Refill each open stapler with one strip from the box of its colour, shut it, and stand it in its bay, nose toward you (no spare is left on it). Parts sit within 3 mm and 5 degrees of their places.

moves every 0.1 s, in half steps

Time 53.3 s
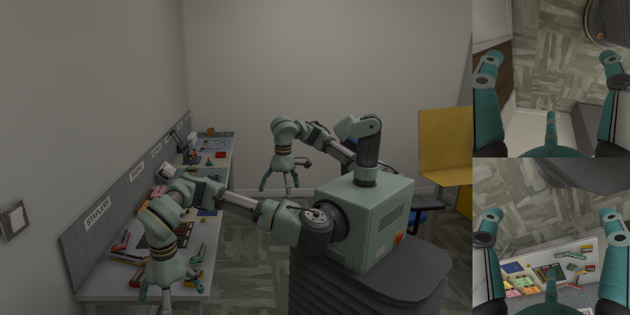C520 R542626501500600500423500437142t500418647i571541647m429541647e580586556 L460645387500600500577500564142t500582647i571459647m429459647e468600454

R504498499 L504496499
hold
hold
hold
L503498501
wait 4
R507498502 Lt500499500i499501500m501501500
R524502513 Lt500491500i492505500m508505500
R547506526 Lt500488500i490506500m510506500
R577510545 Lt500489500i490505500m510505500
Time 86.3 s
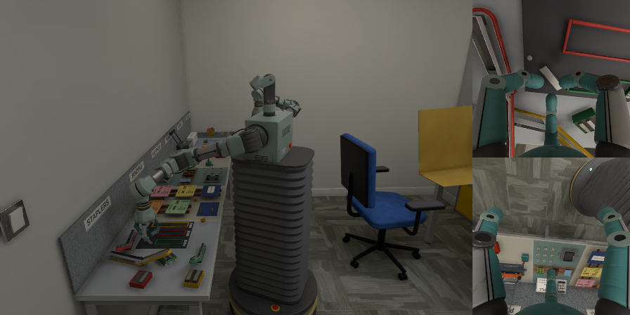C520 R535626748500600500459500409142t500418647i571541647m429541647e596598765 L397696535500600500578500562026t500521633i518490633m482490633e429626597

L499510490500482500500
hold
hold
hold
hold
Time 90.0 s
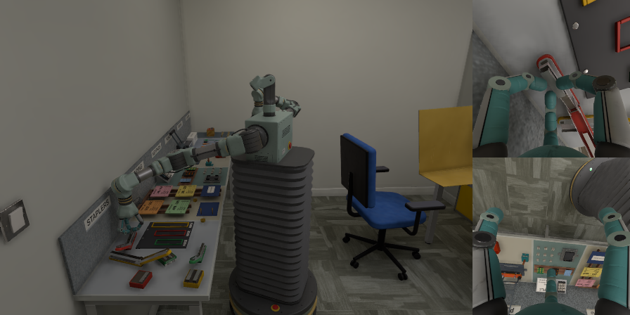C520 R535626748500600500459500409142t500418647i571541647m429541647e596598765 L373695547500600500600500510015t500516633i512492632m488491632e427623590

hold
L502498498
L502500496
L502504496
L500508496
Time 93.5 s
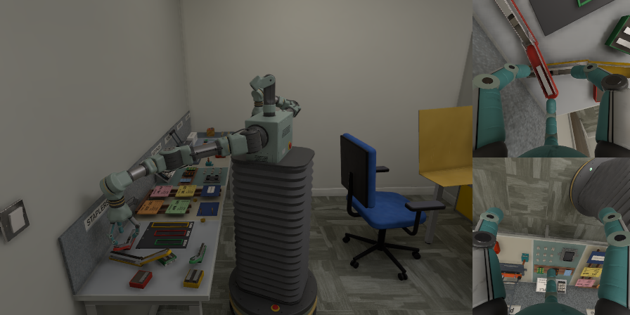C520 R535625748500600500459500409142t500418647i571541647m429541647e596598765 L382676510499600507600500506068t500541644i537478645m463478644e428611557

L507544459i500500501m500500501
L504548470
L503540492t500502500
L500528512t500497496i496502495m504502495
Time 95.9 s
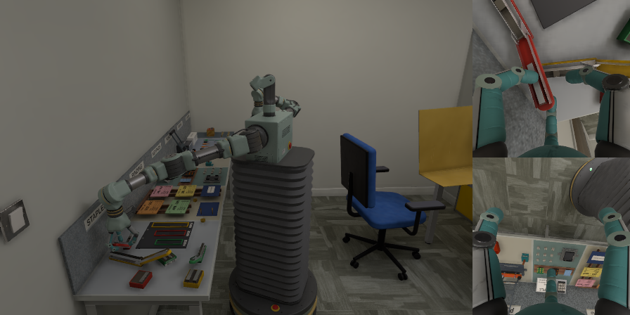C520 R535625748500600500459500409142t500418647i571541647m429541647e596598765 L380684507499600507600500506044t500532637i526486637m475485637e431616551

L500464518t500497496i496502496m503502496
L497460526t500498497i499500497m501501497
L497452542t500497497i497501497m503502497
L495450556496500500500t500492495i493504494m507504494e478468580
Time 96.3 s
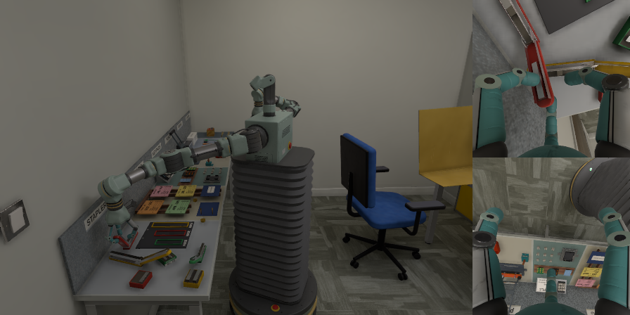C520 R535625748500600500459500409142t500418647i571541647m429541647e596598765 L379678511499600507600500506039t500529634i523486634m477487634e428612557

L495458572472500497500t500489496i490506494m510505494e473482638
L496472580444500495500t500492497i493504496e484518691
L499486587422500494500m504502498
L499496589416500495500t500498500i497501500m504502499
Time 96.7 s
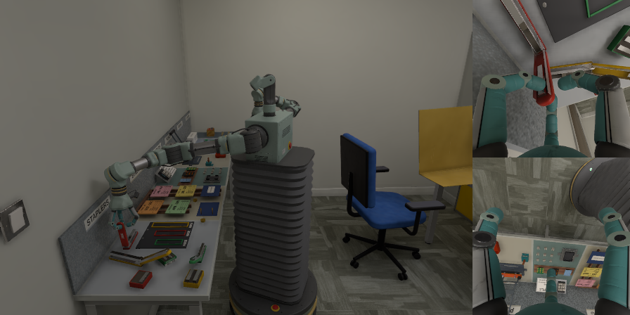C520 R535625748500600500459500409142t500418647i571541647m429541647e596598765 L378673523501599483600500506021t500519630i516491629m484491629e425613584

L497508590436500496500t500498500
L497518586t500498500i496502499m505502499
L498528578t500497500i495502499
L499536574498500500500i495502498m504501499
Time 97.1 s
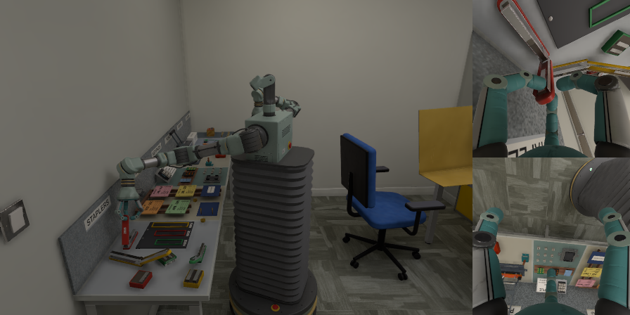C520 R535626749500600500459500409142t500418647i571541647m429541647e596598765 L378675537503590456600500506018t500516630i516492631m485493629e431624606

L505542585508500501500t500502504i499499502m500498503
L514544597520500502500t500514510i509493508m490492509
L515540587536500503500t500522511i517488510m482488512
L510534566550500502500t500521508i517489508m481488510
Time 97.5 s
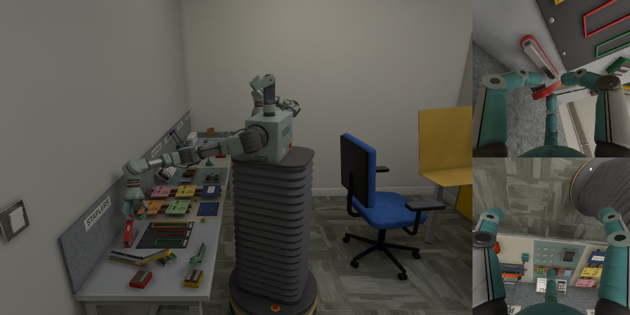C520 R535626748500600500459500409142t500418647i571541647m429541647e596598765 L379682552502593464600500506040t500528639i524486639m476486638e434627615

L504532545560500504500m488493505
L500534534562500504500t500506502e472462450
L498536528546500502500t500503501
L499532522526500501500t500500499
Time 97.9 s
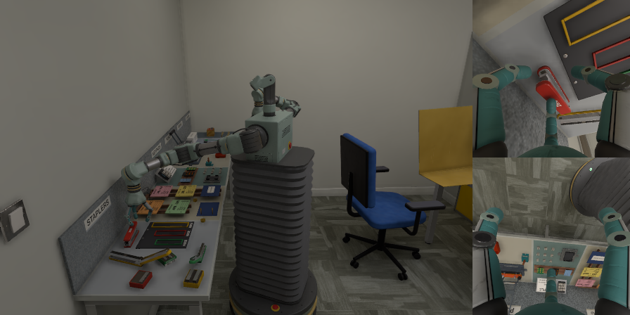C520 R535626748500600500459500409142t500418647i571541647m429541647e596598765 L379688560500600496600500506066t500541644i535480643m465480643e431621609

L500522512
L501510506
hold
Lm501500500
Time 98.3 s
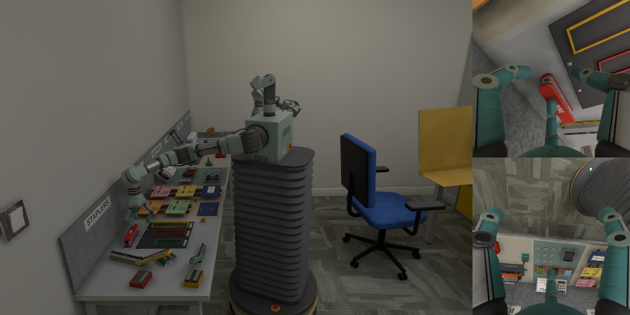C520 R536626749500600500459500409142t500418647i571541647m429541647e596598765 L379690562500600500600500506066t500540643i535480643m463480643e431622608

Lm502500500
hold
L503500492500508500500t500496496i493504491m508504491
L507492477500524500500t500489491i489506489m511506490
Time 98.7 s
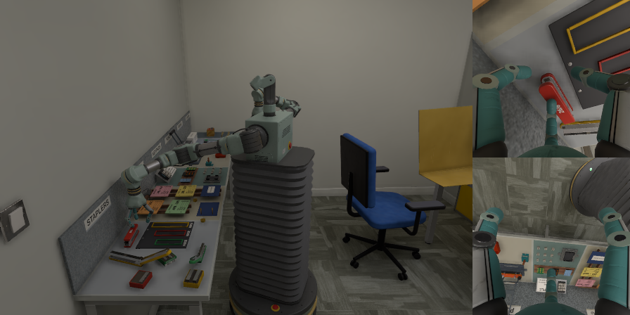C520 R535626748500600500459500409142t500418647i571541647m429541647e596598765 L379691562500600500600500505062t500539642i533481641m466481640e431622608

L510488449500548500500t500487494i494504499m507504499
L516488417500576500500t500487494i487508497m514508496
L521494394500598500500t500504501i499501498m502501498
L523500384500610498500t500507499i502498496m498498497
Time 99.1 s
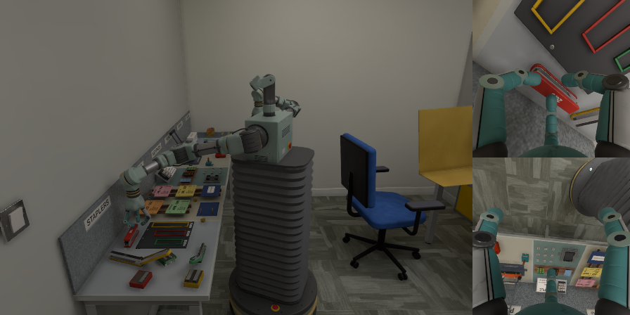C520 R535626748500600500459500409142t500418647i571541647m429541647e596598765 L381690551499600500595500469033t500526634i521488635m479489634e428620602

L523502380500616498500t500504498i504497498m496497499e481478407
L523502380500618500500t500498498i499500498m500500498e484476401
L523500380500618500500t500492497i488507493m511507493
L523500382500616500500t500501500i500500501m499500500
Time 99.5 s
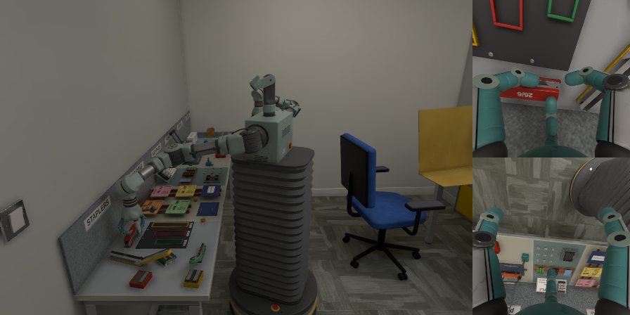C520 R535625748500600500459500409142t500418647i571541647m429541647e596598765 L385690531500600500555500417036t500528633i521487631m478488631e426616586

L523500382500616500500t500501500i503498502
L523502382500616500500t500502500
L522506392500606502500t500499500
L519512414500586502500
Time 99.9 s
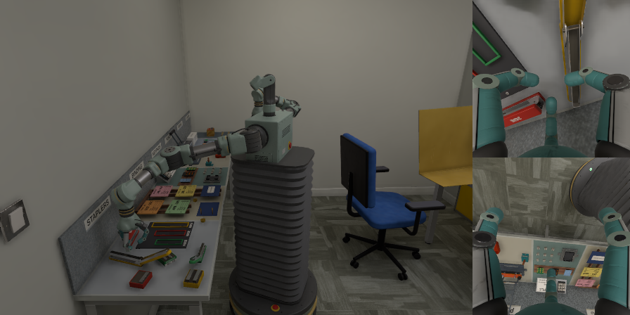C520 R535625748500600500459500409142t500418647i571541647m429541647e596598765 L388691512500600500493500400041t500529632i524486633m475486632e426614567

L513514443500558502500i501500500
L508508471
L503502488500512500500
L502498498
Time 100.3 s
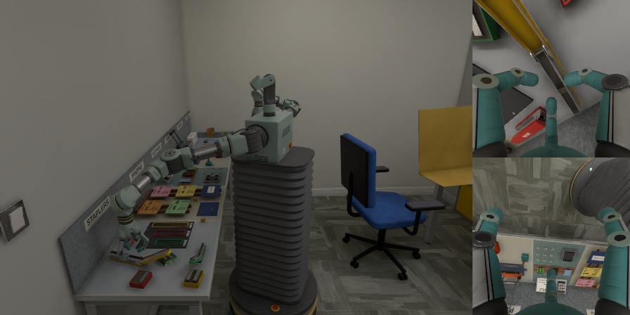C520 R535625748500600500459500409142t500418647i571541647m429541647e596598765 L389693504500600500468500405041t500529633i525486633m475486632e428615560

hold
hold
hold
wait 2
L502496502
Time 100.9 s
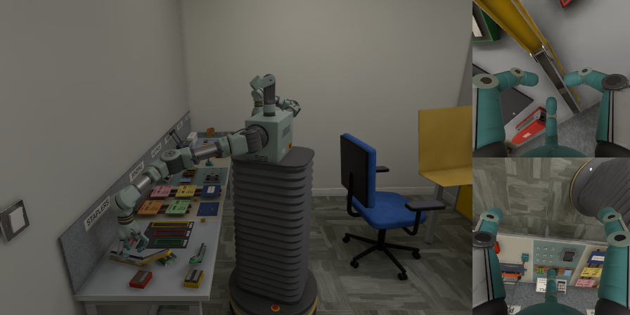C520 R535625748500600500459500409142t500418647i571541647m429541647e596598765 L389693504500600500468500405041t500529633i525486633m475486632e428615559

hold
hold
hold
L500516498500502500500
L500534498
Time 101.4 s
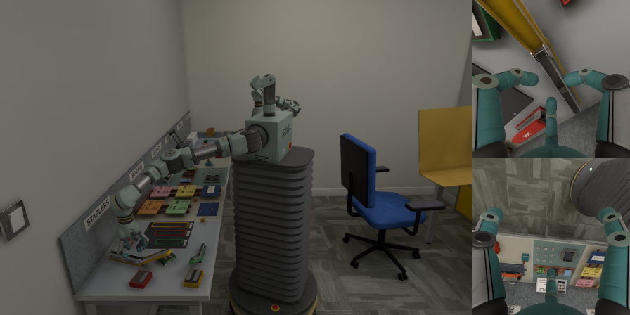C520 R535625748500600500459500409142t500418647i571541647m429541647e596598765 L389693505500600500468500405041t500529633i525486633m475486632e428615559

L502542496
L502534498
L502520498
hold
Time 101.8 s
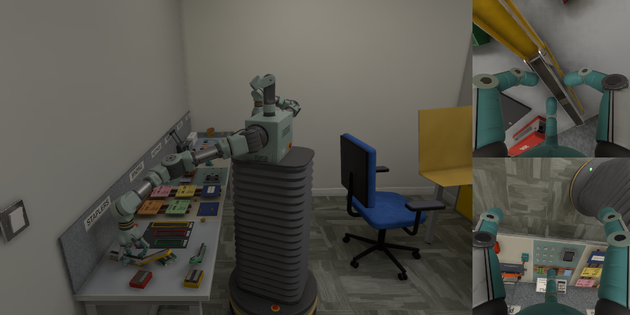C520 R535625748500600500459500409142t500418647i571541647m429541647e596598765 L389700504500600500467500406041t500528633i525486633m475486632e430620557

hold
Lt500495500i496502500m504502500
Lt500488500i490506500m510506500
L502498500t500488500i490506500m510506500
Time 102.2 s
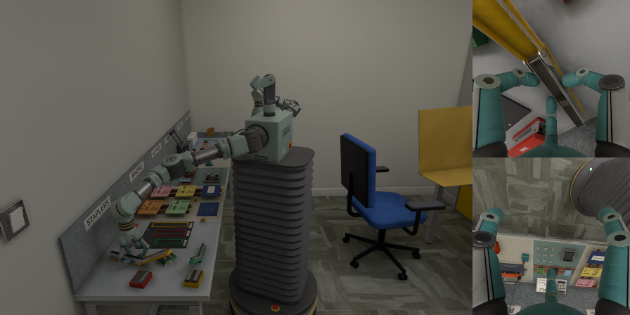C520 R535625748500600500459500409142t500418647i571541647m429541647e596598765 L389700504500600500467500406032t500523633i521488633m479488633e430620557

Lt500497500i496502500m505502500
Lt500503498i499501498m501501498
Lt500500496i496503495m504503495
Lt500496496i494505494m506505494
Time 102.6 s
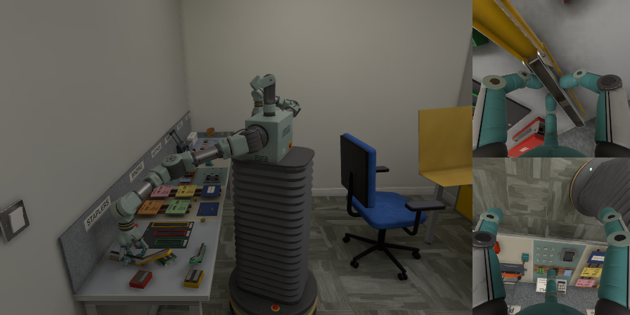C520 R535625748500600500459500409142t500418647i571541647m429541647e596598765 L389700504500600500467500406025t500522632i517490632m483490631e430620557

Li495504496m504504496
Lt500493497i495505497m505504498
Li496505499m504504499
Lt500492497
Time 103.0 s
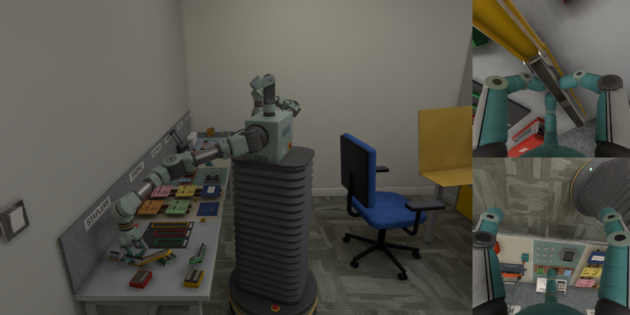C520 R535625748500600500459500409142t500418647i571541647m429541647e596598765 L389701504500600500467500406020t500521631i514491630m487491630e430620557

Li497505498m502505498
Lm502506498
hold
hold
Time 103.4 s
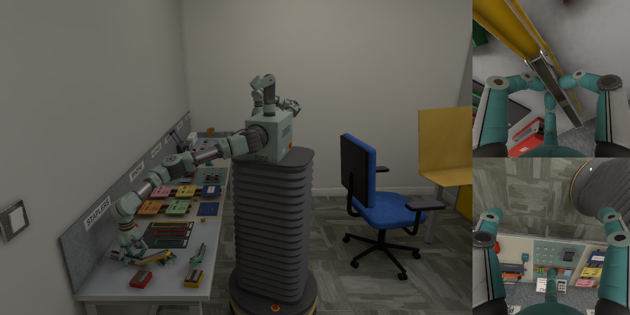C520 R535625748500600500459500409142t500418647i571541647m429541647e596598765 L389700504500600500467500406019t500521632i513491631m487491631e430620557

L506490499498506500500
L512484498498512500500i498506498m501507498
L525482497500524500500
L537486495500536500500
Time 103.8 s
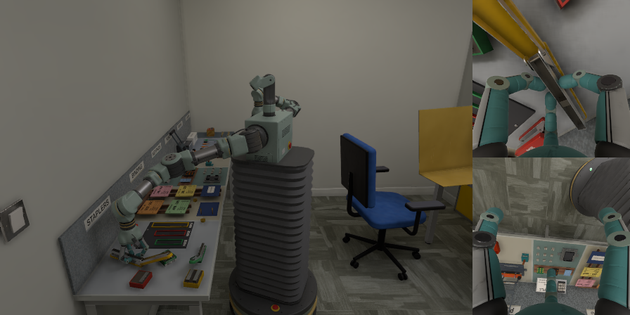C520 R535625748500600500459500409142t500418647i571541647m429541647e596598765 L391699504500600500459500409019t500521632i513491632m486491631e429619558

L545490494500544500500t500493496i495504495m505504496
L547492492500548500500
L545492494500546500500e493474509
L541496493500544500500e495476505
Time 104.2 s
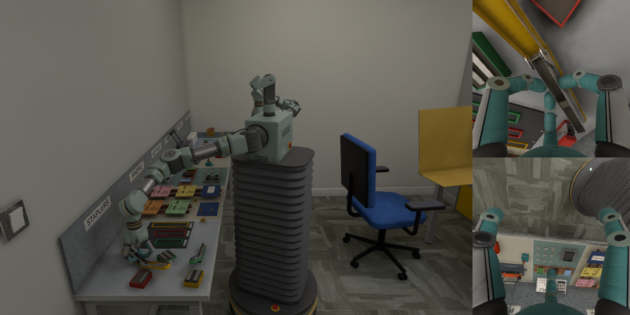C520 R535625748500600500459500409142t500418647i571541647m429541647e596598765 L398699503500600500436500423018t500521632i511491630m488491630e428615561

L529504498500530500500e498490504
L518508498e500504502
L508506499e500508498
L506504499500502500500t500495497i498503498m502504498e502504502
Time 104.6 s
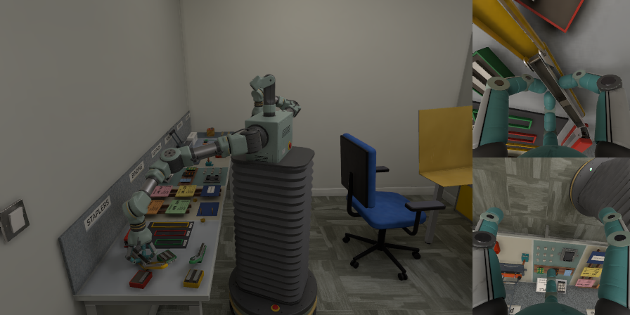C520 R535625748500600500459500409142t500418647i571541647m429541647e596598765 L401700502500600500429500430017t500521632i511491629m489491630e428614561

L504500500t500498499i500501500m500501499
Lt500501500i501500501m499499500
Lt500502500i503499501m498499501
Lt500503500i504498501m497498501
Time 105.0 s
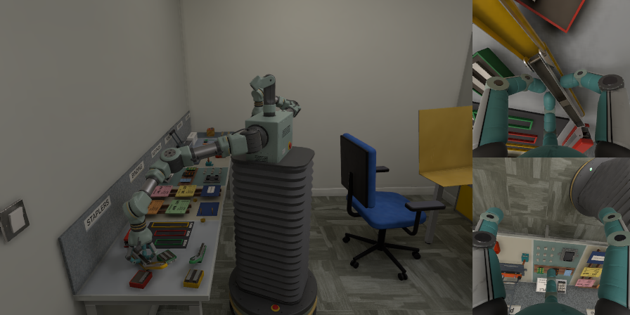C520 R535625748500600500459500409142t500418647i571541647m429541647e596598765 L402700502500600500429500430021t500523633i512490630m487490630e428614561

Lt500504500i505498500m496498500
Lt500507500i510496501m490496501
Lt500504500i509497502m491497502
Li507497502m492498502
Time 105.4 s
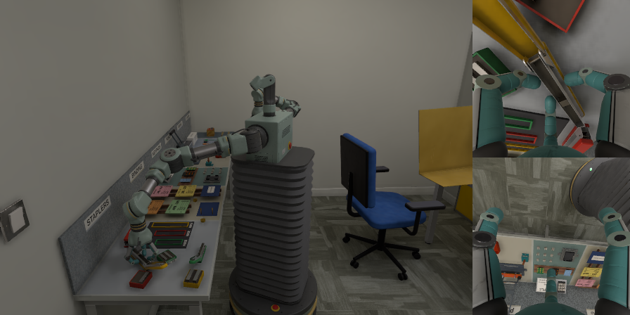C520 R535625748500600500459500409142t500418647i571541647m429541647e596598765 L401700502500600500429500430037t500529633i522487631m478486632e428614561

Li504499502
hold
hold
L504472500
L508450501500496500500t500494500i496502500m503502500
